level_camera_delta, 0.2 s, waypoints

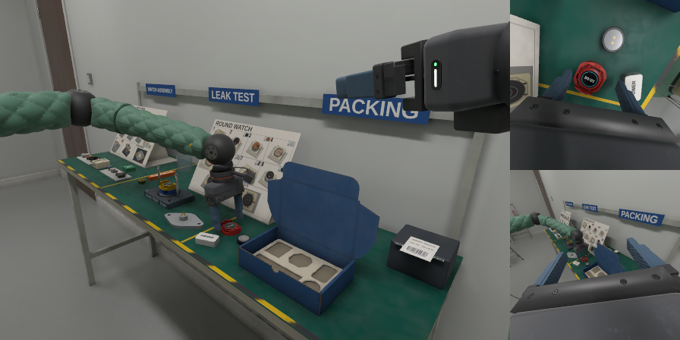R 148 2 307, -19 10 98, 97 -15 21, 110. L -71 401 752, 12 99 -9, -64 1 -77, 80. Base. Camera 438, 0 31 95, 100 -1 0

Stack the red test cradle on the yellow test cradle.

R500500501500500500500 L501495499490460482500 B500500500
